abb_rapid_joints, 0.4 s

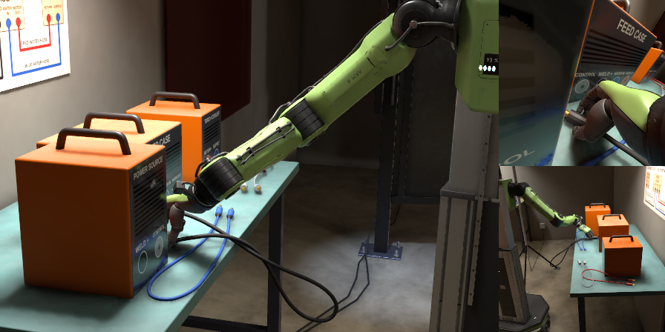R joints -4 47 80 -89 128, 344 -623 20, 19 -29 -94, -57 -81 14, 25, tips 15 26 124, 23 68 125, 6 63 126, -10 40 66. Torso joints 806. Base. Camera 1543 206 588, -86 -44 -27, -46 89 1
MoveAbsJ [-3.6,46.7,80.1,-88.7,127.9], vmax, fine, tool0;
g_MoveTo 24.7;
Set_thumb [15.2,25.6,124.2];
Set_index [23.2,67.6,125.5];
Set_middle [6.3,62.9,126.0];
Set_ring [-9.8,40.1,66.2];
Set_torso [805.6];
Set_base [0.0,0.0,0.0];

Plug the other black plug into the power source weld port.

g_MoveTo 5.1;
Set_thumb [19.3,66.4,107.1];
Set_index [21.3,47.2,118.9];
Set_middle [5.1,45.4,116.5];
Set_ring [-9.8,40.2,61.6];
